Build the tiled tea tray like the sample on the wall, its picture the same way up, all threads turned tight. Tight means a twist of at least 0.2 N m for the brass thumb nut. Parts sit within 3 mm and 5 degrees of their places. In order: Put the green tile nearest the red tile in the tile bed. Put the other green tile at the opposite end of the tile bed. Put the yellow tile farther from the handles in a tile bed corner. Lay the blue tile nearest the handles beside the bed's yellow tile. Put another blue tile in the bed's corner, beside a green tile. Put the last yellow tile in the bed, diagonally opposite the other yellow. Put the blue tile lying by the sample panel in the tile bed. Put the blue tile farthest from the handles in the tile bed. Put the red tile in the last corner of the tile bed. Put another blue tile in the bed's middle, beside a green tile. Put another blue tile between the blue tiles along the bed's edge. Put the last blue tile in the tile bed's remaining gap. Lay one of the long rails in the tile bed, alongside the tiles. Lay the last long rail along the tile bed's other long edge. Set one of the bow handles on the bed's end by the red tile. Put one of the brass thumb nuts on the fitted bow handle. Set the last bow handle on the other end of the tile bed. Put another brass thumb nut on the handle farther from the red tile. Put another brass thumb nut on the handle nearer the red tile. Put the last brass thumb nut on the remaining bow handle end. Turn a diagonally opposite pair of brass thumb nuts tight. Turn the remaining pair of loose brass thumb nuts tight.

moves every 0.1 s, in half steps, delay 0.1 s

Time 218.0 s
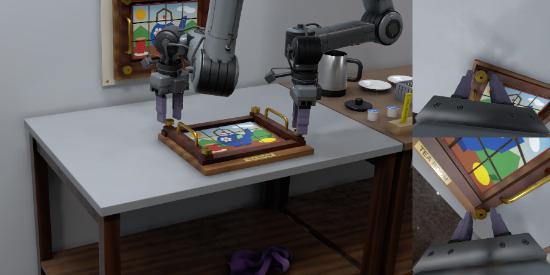C521 R571660674500600500490500599040e629599730 L484660685500600500578500562040e513603611

R500506500
hold
hold
hold
R500500500500504500500 L500500500500504500500
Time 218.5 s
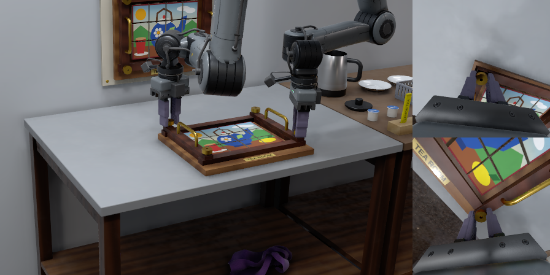C521 R571662674500600500490500599026e626599732 L484662685500600499578500562026e516603612

R500500500500528500500 L500500500500528500500
R500500500500558500500 L500500500500558500500
R500500500500588500500 L500500500502588499500
R500500500500608500500 L500500500502608499500
R500500500498616501500 L500500500500616500500
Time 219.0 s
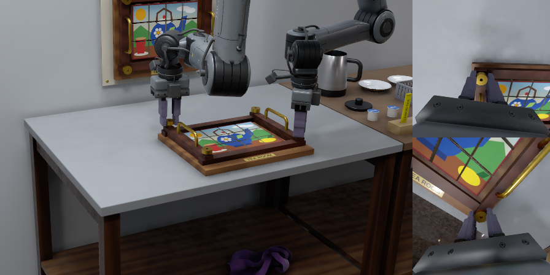C521 R571662674500600500531500595026e626599736 L484662685500600500597500526025e520603611

R501500502498616501500 L500500500500616500500
R501500502500616500500 L500500500500616500500
R501500502500618500500 L500500500500618500500
R501500502500618500500 L500500500500618500500
R501500502500616500500 L500500500500616500500
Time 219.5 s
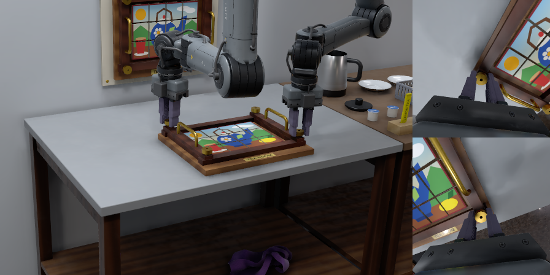C521 R571662674500600500599500515026e626597743 L484662685500600500566500425025e526603608

R501500502500616500500 L500500500500616500500
R501500502499618498500 L500500500500618500500
R501500502499618498500 L500500500500618500500
R503500501500616500500 L502500499500616500500
R503500501500616500500 L502500499500616500500
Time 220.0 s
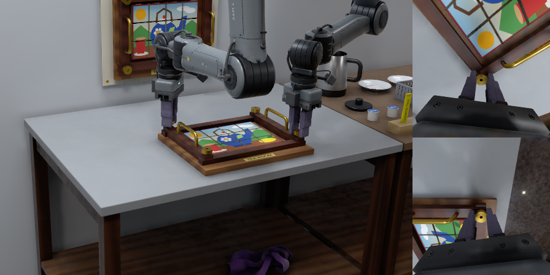C521 R571662674500600500556500417026e624596747 L484662685500600500461500408025e531602608

R503500501500618500500 L502500499500616500500
R503500501499618498500 L500500500500618500500
R503500501499618498500 L500500500498618501500
R503500501500618500500 L500500500498618501500
R503500501500616500500 L500500500500616500500
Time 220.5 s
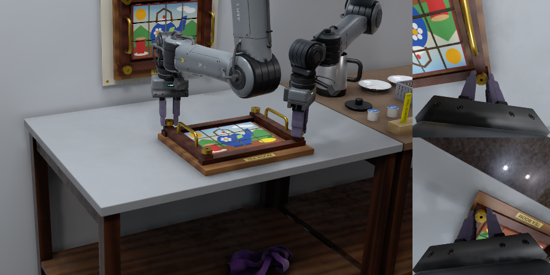C521 R571662675500600500450500413026e620596748 L484662685500600500400500495025e534603611

R503500501500616500500 L500500500500616500500
R502500499500618500500 L500500500500618500500
R502500499499618498500 L500500500500618500500
R502500499499614498500 L500500500500614500500
R502500499500596500500 L500500500500596500500
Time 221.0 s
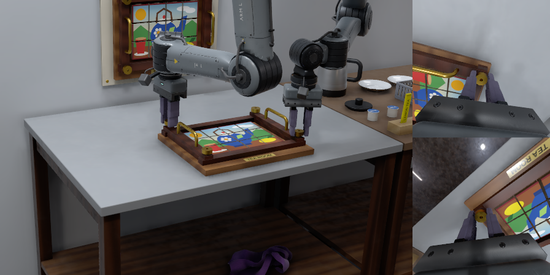C521 R571662675500600500400500496026e614598747 L484662685500600500443500582025e535603618

R502500499500572500510 L500500500500574500512
R502500499500546500500 L500498500500546500500
hold
R502500499500476500500 L500498500500476500500
R500500500500438500500 L500500500500438500500
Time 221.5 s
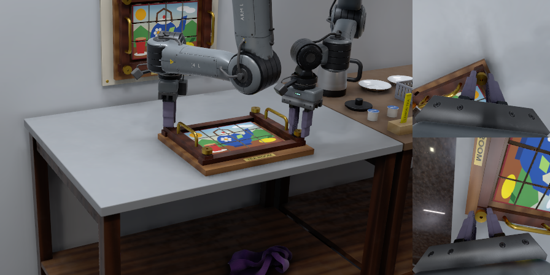C521 R571662675500600500421500562034e610599746 L484662685500600500509500600030e535603622

R500500500500410500500 L500502500500410500500
R500500500500390500500 L500500500500392500500
R498500501500384500500 L502500499500384500500
R500500500500384500500 L500500500500382500500
R499500498500382500500 L500500500500382500500
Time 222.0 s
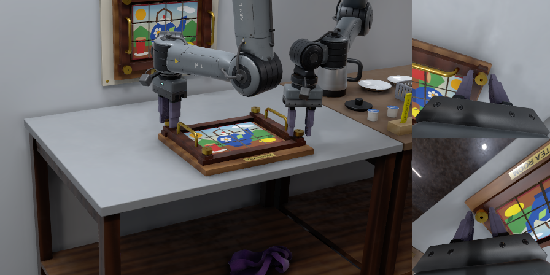C521 R571662675500600500402500481036e616597748 L484662685500600500431500572037e535603616

R498500501500382500500 L500500500500384500500
R500500500500384500500 L500500500498384501500
R502500499499384498500 L500500500498382501500
R500500500500382500500 L500500500501382502500
R502500499500382500500 L500500500501382502500
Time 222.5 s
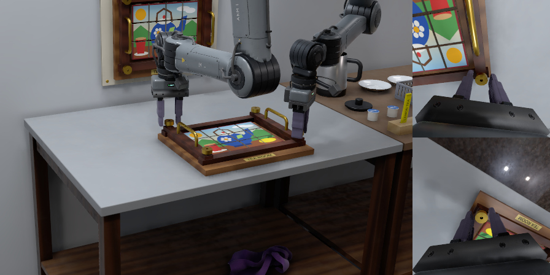C521 R571662675500600500475500403036e621596748 L484662685500600499405500469037e533602610

R498500501500384500500 L500500500500384500500
R500500500500384500500 L498498501500384500500
R500498500500384500500 L500500500500384500500
R500500500502382499500 L500500500500382500500
R500500500500382500500 L500500500500382500500
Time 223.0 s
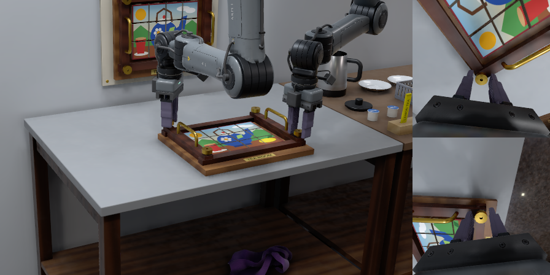C521 R571662675500600500576500435036e625596746 L484662685500600500487500401037e529602608

R500500500500384500500 L500500500500384500500
R500500500500384500500 L500500500500384500500
R499500498500384500500 L499500498500384500500
R502500499502382499500 L499500498500382500500e482500505
R500500500502382499500 L500500500500382500500
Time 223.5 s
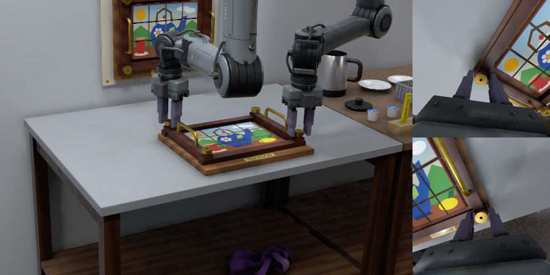C521 R571662674500600500592500540036e626597741 L484662685500600500583500445037e524603609

R500500500500384500500 L500500500500384500500
R500500500500386500500 L500500500498386501500
R500500500500400500500 L500500500498400501500
R499500498500424500464 L500500500500424500464
R500500500500456500500 L501500502500456500500
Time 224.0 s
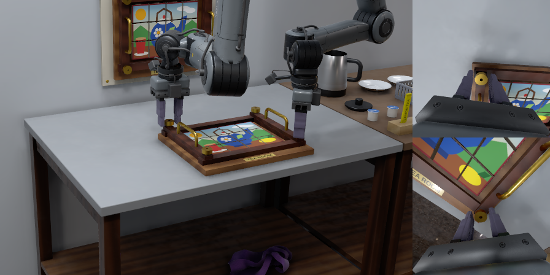C521 R571662674500600500509500600036e626599734 L484662685500600500589500546037e518603611

hold
hold
L500500500
hold
hold
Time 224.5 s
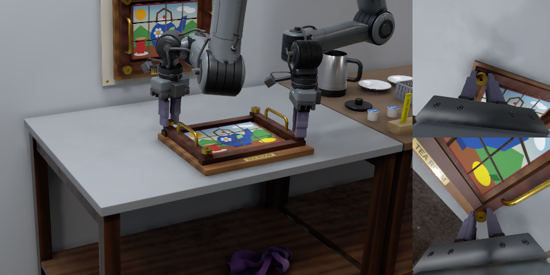C521 R571662674500600500490500599026e626599733 L484662685500600500578501563025e516603612

hold
R500500500500528500500 L500500500502528499500
R500500500500562500500 L500500500499562498500
R500500500500588500500 L500500500499590498500
R500500500500608500500 L500500500502608499500
R500500500500616500500 L500500500500614500500
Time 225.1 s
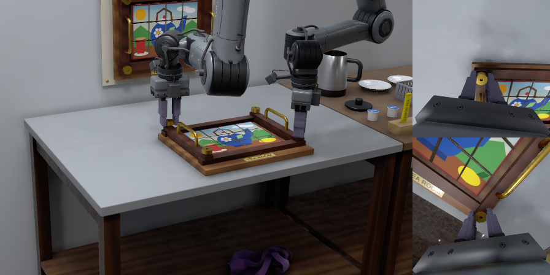C521 R571662674500600500531500595026e626599736 L484662685500600499597500526025e519603611

R501500502500618500500 L500500500500616500500
R501500502500616500500 L500500500500618500500
R501500502500616500500 L500500500500618500500
R501500502500618500500 L500500500500618500500
R501500502500618500500 L500500500500618500500
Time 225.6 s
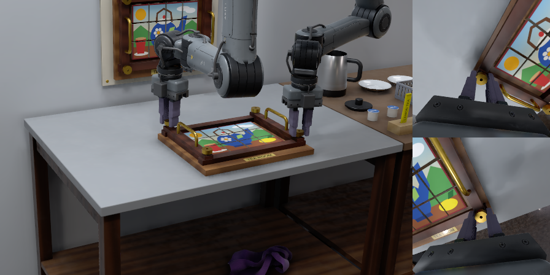C521 R571662674500600500597500526026e625597743 L484662685500600500574500433025e526603608

R501500502500616500500 L500500500499616498500
R501500502500618500500 L500500500500616500500
R501500502500618500500 L500500500500618500500
R503500501500616500500 L500500500500618500500
R503500501500616500500 L500500500500618500500
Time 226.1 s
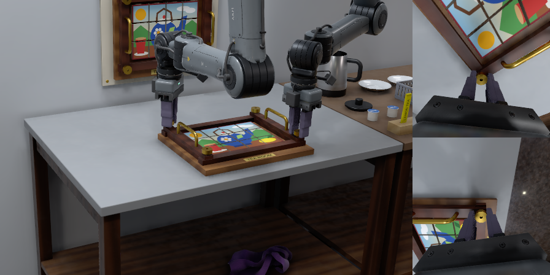C521 R571662674500600500556500417026e624596747 L484662685500600500461500408025e531602608

R503500501500618500500 L500500500498616501500
R503500501500618500500 L500500500500616500500
R503500501500616500500 L500500500500616500500
R503500501500618500500 L500500500498618501500
R503500501498618501500 L500500500500618500500
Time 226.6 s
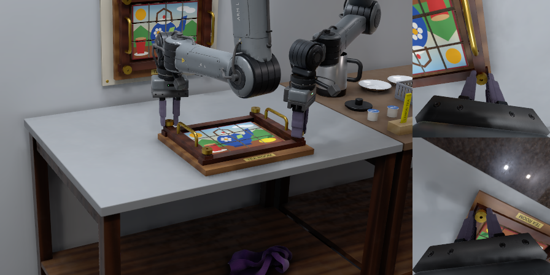C521 R571662675500600501450500413026e620596749 L484662685500600500400500495025e534602611

R503500501498616501500 L500500500500618500500
R503500501499616498500 L500500500498616501500
R502500499499618498500 L500500500500616500500e498502530
R502500499500614500500 L500500500500614500500
R502500499500596500500 L500500500500598500500
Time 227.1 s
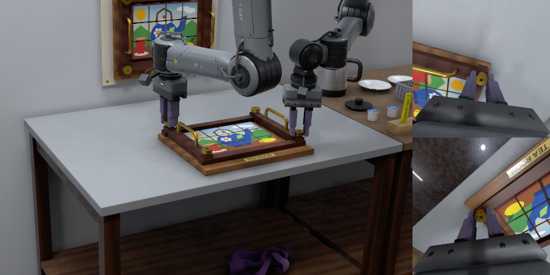C521 R571662675500600500400500507026e616598747 L484662685500600500452500588025e535603618

R502500499500574500510 L500500500500574500512
R502500499500546500500 L500500500500546500500
hold
R500500500500476500500 L500500500500476500500
R500500500500438500500 L500500500500438500500
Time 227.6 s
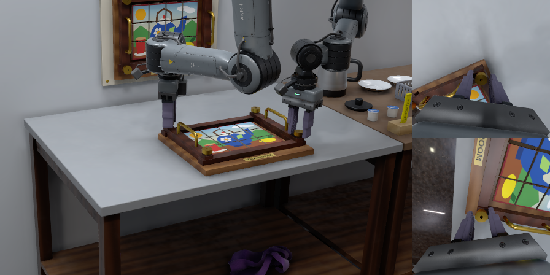C521 R571662675500600500421500562034e611599745 L484662685500600500509500600037e535603622

R500500500500408500500 L500500500500408500500
R500500500500390500500 L500500500500392500500
R500500500500384500500 L500500500500384500500
R500500500500384500500 L502500499500382500500
R499500498500382500500 L501500502499382503500
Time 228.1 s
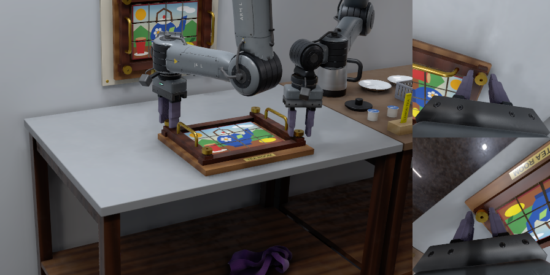C521 R571662675500600500402500481036e616597748 L484662685501600500431501572037e535603616

R500500500500384500500 L500500500498384501500
R500500500500384500500 L499500498500384500500
R501500502500382500500 L501500502500382500500
R500500500500382500500 L500500500501382502500
R500500500500384500500 L498500501501384502500
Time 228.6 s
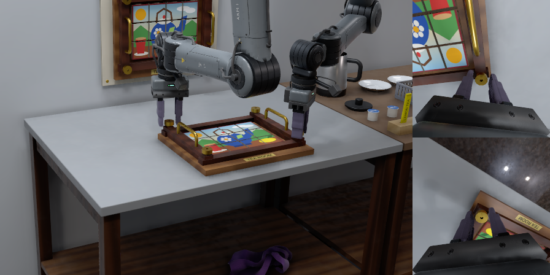C521 R571662675499600500464500407036e621596749 L484662685500600500402500480037e533602610

R499500498500384500500 L500500500500384500500
R502500499502382499500 L500500500500382500500
R500500500502382499500 L500500500500382500500
R500500500500382500500 L499500498500382500500
R500500500500384500500 L500500500500384500500
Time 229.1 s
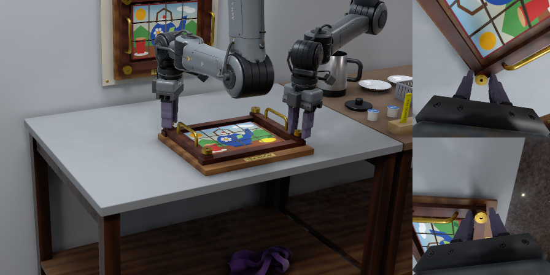C521 R571662675500600500569501427036e624596746 L484662685500600500476500403037e530602608

R500500500500384500500 L501500502500384500500
R499500498502384499500 L498500501500384500500
R500500500502382499500 L499500498500382500500
R500500500500382500500 L499500498498382501500
R502500499500382500500 L500500500498382501500
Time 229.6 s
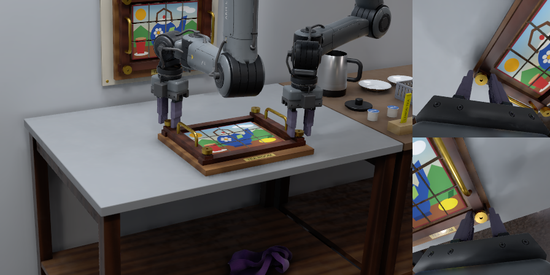C521 R571662675500600500592500540036e625597741 L484662685500600500583500445037e525603609

R500500500500384500500 L500500500500384500500
R500500500500388500500 L500500500500388500500
R500500500502402499500 L500500500500402500500e481502508
R500500500502422499464e507504478 L500500500500422500464
R503500498500456500500 L502500499500456500500
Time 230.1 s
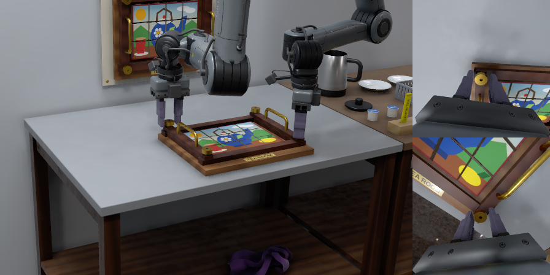C521 R571662675500600500510500600036e625599734 L484662685500600500589500546037e519603612

R501500502500486500500 L501500502500486500500
hold
L499500498
hold
hold
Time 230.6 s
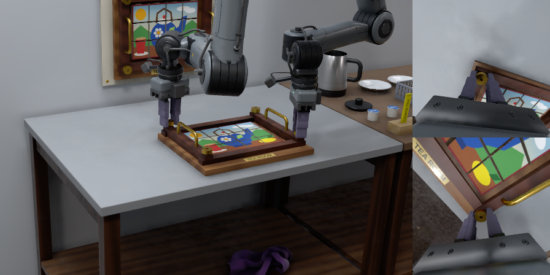C521 R571662674500600500490500599026e625599734 L484662685500600500578500563025e517603612

hold
R498500501500528500500 L500500500500528500500
R498500501500560500500 L500500500500560500500
R498500501500588500500 L500500500500588500500
R498500501500608500500 L500500500500608500500
R498500501500616500500 L500500500500616500500
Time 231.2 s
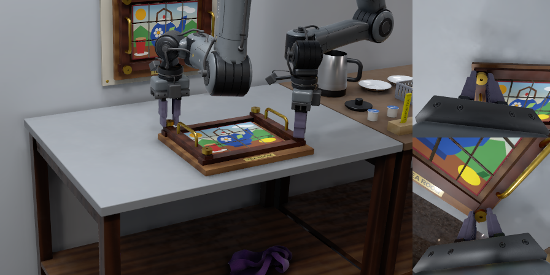C521 R571662674500600500530500595026e626598737 L484662685500600500596500526025e520603611

R498500501500618500500 L501500502500618500500
R499500503500618500500 L501500502500620500500
R499500503500618500500 L501500502500618500500
R499500503500618500500 L501500502500618500500
R502500503500618500500 L501500502500618500500
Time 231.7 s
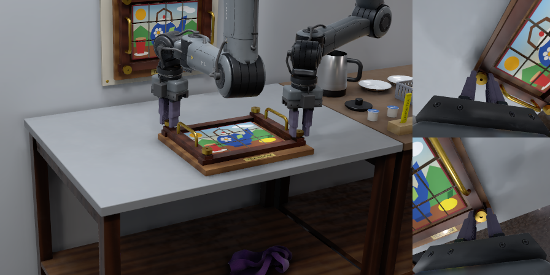C521 R571662674500600500597500526026e626597743 L484662685500600500574500433025e527603608

R502500503500618500500 L501500502500616500500
R502500503500618500500 L503500501500616500500
R502500503500616500500 L502500499500618500500
R504500502502616499500 L502500499500618500500
R504500502501618497500 L502500499500616500500
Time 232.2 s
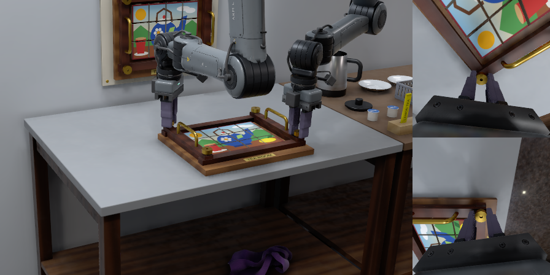C521 R571662674499600500556500417026e624596747 L484662685500600500461500408025e531602608

R504500502499618498500 L502500499500616500500
R506500501500616500500 L502500499498616501500
R504500499500618500500 L502500499498618501500
R504500499499618498500 L502500499500618500500
R504500499499616498500 L500500500500618500500
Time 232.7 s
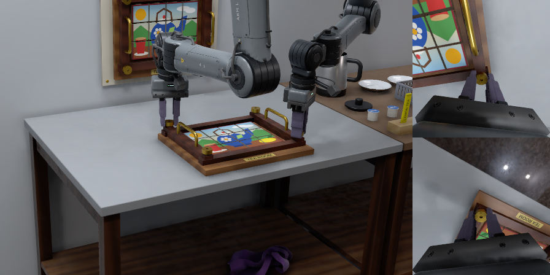C521 R571662675499600500460500408026e620596749 L484662685500600500401500484025e534602611

R504500499500618500500 L500500500500618500500
R503500498500618500500 L499500498500616500500
R503500498500616500500 L499500498500616500500
R503500498499612498500 L499500498500614500500
R502500499499596498500 L500500500500596500500
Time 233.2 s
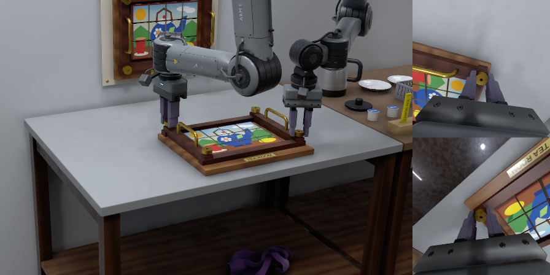C521 R571662675500600500400500507026e614598747 L484662685500600500452500588025e535603617

R502500499500574500510 L500500500500574500512
R501500497500546500500 L500500500500546500500
R501500497500518500500
R499500498500478500500 L500500500500476500500
R498500501500440500500 L500500500500440500500
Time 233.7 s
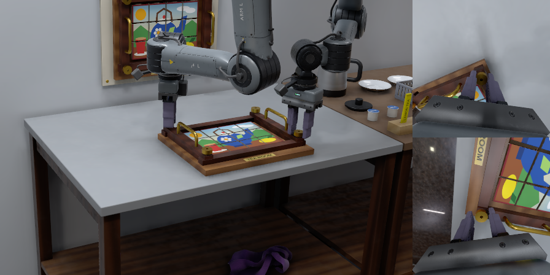C521 R571662674500600500421500561036e610599745 L484662685500600500509500600025e534603622

R501500502500408500500 L500500500500410500500
R502500499500390500500 L500500500500390500500
R500500500500384500500 L500500500500384500500
R500500500500384500500 L500500500501384502500
R500500500500384500500 L500500500501384502500
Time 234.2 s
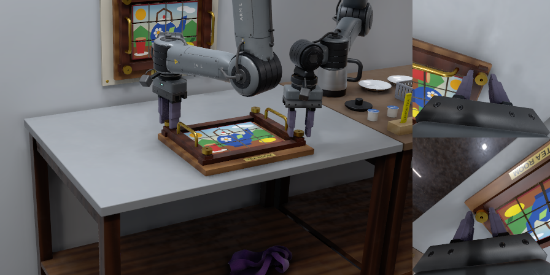C521 R571662675500600500402500480036e616597747 L484662685501600500430501572037e535603616

R500500500500382500500 L500500500500382500500
R500500500499382498500 L500500500500382500500
R500500500499382498500 L500500500500382500500
R502500499500384500500 L500500500500384500500
R500500500500384500500 L498500501500384500500
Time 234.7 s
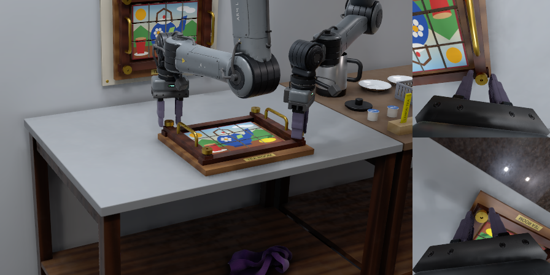C521 R571662675500600500475500403036e622596748 L484662685500600500405500468037e533602610

R498500501500382500500 L498498501500382500500
R502500499500382500500 L500500500500382500500
R502500499500384500500 L500500500500384500500
R500500500500384500500 L500500500500384500500
R499500498500382500500 L500500500500382500500
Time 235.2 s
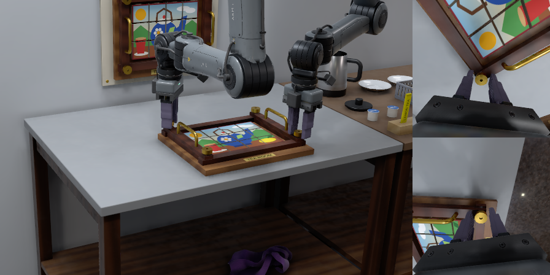C521 R571662675500600500576500435036e625596747 L484662685500600500487500401037e530602608

R499500498500382500500 L500500500500382500500
R500500500500384500500 L500500500500384500500
R501500502500384500500 L500500500498384501500
R500500500502382499500 L500500500498384501500e479502505
R499500498502384499500 L499500498500384500500
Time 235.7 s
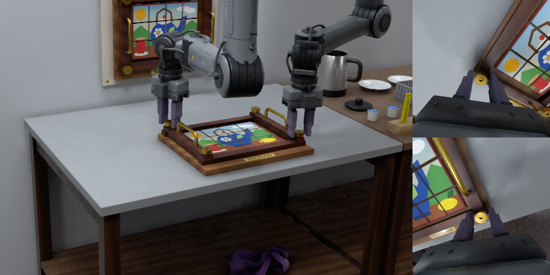C521 R571662675500600500595500530036e626597742 L484662685500600500577500436037e524603609

R501500497500384500500 L501500497500382500500
R500500500500386500500 L500500500500386500500
R499500503500400500500 L499500503500402500500
R500500500500422500464 L500500500500422500464
R500500500500456500500 L500500500500456500500
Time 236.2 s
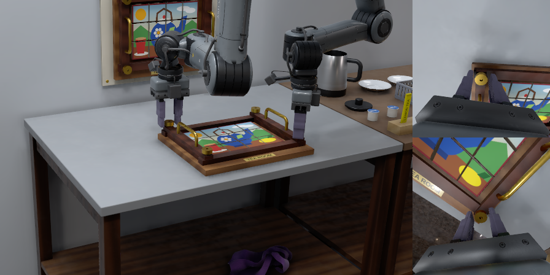C521 R571662675500600500509500600036e625599735 L484662685500600500589500546037e519603612

L500500500500486500500
hold
hold
hold
hold
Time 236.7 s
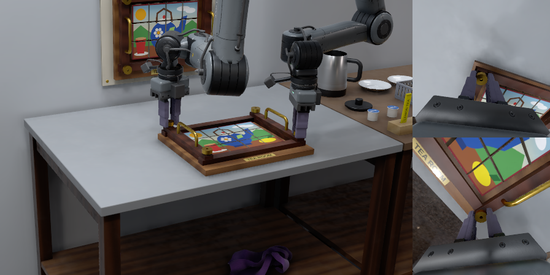C521 R571662674500600500489500599026e625599733 L484662685500600500578500563025e518603612

hold
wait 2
R500500500500528500500 L500500500500528500500
R500500500500562500500 L500500500500560500500
R500500500500588500500 L500500500500590500500
R500500500500606500500 L500500500500608500500
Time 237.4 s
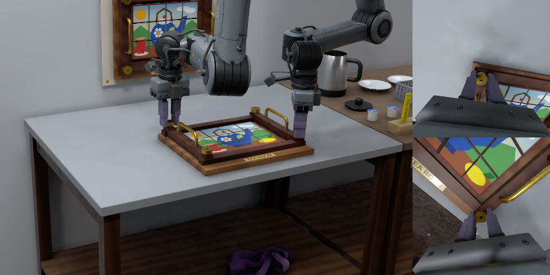C521 R571662674500600500512500599026e625599735 L484662685500600500590500544025e519603612

R500500500500616500500 L500500500500616500500
R501500502500618500500 L500500500500618500500
R501500502500616500500 L500500500500616500500
R501500502500616500500 L500500500500616500500
R501500502500618500500 L500500500500618500500
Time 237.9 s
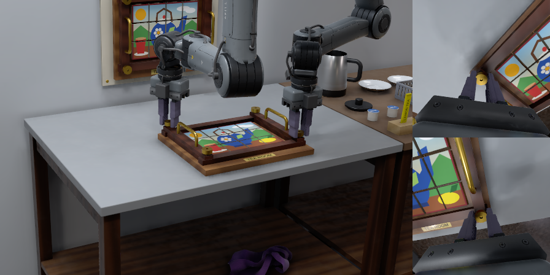C521 R571662674500600500593500536026e625597742 L484662685500600500581500441025e526603609

R501500502500618500500 L500500500500618500500
R501500502500616500500 L500500500500616500500
R501500502500618500500 L500500500500618500500
R503500501500618500500 L500500500500618500500
R503500501500616500500 L500500500500616500500
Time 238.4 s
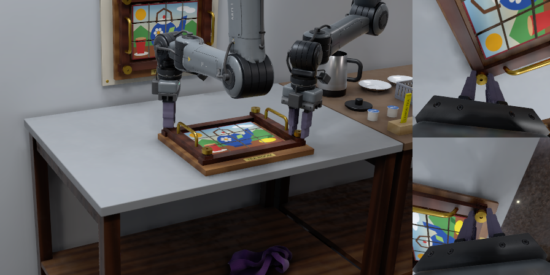C521 R571662674500600500573500432026e624596746 L484662685500600500482500402025e530602608

R503500501500616500500 L500500500500616500500
R503500501500618500500 L500500500500618500500
R503500501500618500500 L500500500500618500500
R503500501500616500500 L500500500500618500500
R503500501500616500500 L500500500500616500500
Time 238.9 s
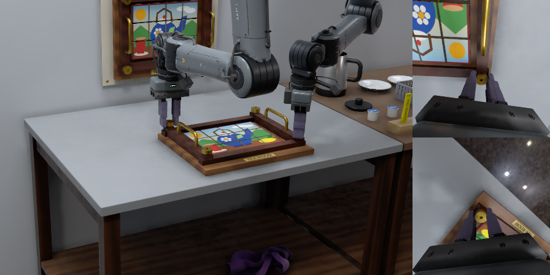C521 R571663674500600500470500405026e621596748 L484662685500600500404500473025e533602610

R503500501500618500500 L500500500500616500500
R503500501500616500500 L500500500500616500500
R503500501498616501500 L500500500500618500500
R502500499498618501500 L500500500500618500500
R502500499500614500500 L500500500500614500500
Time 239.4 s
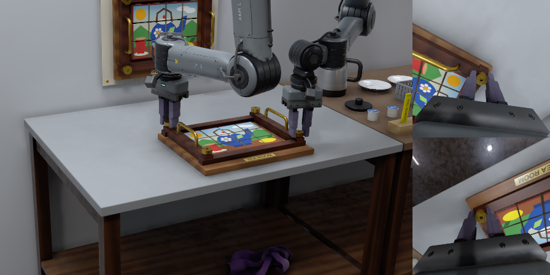C521 R571663675500600500404500474026e616597747 L484662685500600500426500567025e534603616

R502500499500596500500 L500500500500596500500
R502500499500572500510 L500500500500574500512
R502500499500546500500 L500500500500546500500
R502500499499520498500
R500500500500492500500 L500500500500476500500
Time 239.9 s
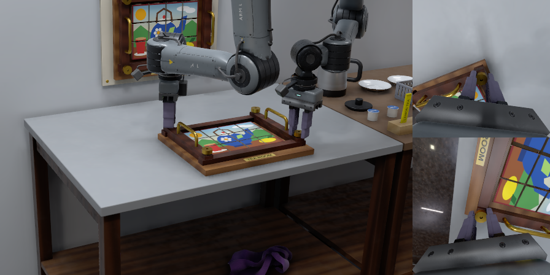C521 R571663675499600500419499558026e611599745 L484663685500600500505500600025e534603621

R500500500500468500500 L500500500500440500500
R498500501500440500500 L500500500500410500500
R500500500500414500500 L500500500500390500500
R500500500500398500500 L500500500500382500500
R500500500500394500500 L500500500501382502500
